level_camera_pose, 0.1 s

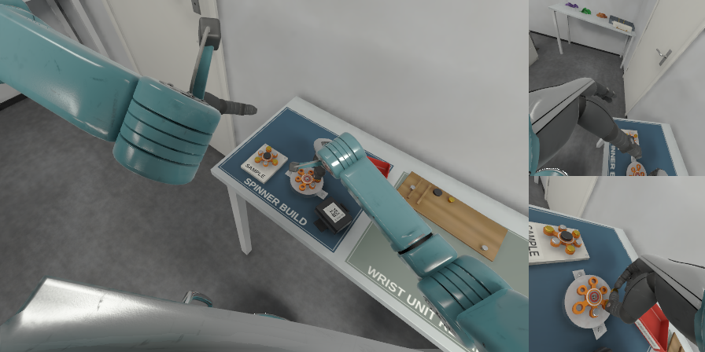R 143 580 405, 0 100 0, 13 0 99, 2, tips 18 33 107, 18 57 109, 7 44 67. L -75 290 324, 48 59 65, 87 -29 -39, 96, tips 15 12 123, 21 -106 124, 4 -106 125. Base. Camera 626, 0 83 55, 100 0 0
R536645351500600500513500599002t500500500i500500500m500500500 L481572331548559565587471461096t500500500i500500500m500500500 B500500500

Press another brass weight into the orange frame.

R530646353500600500513500599000t500503499i501496498
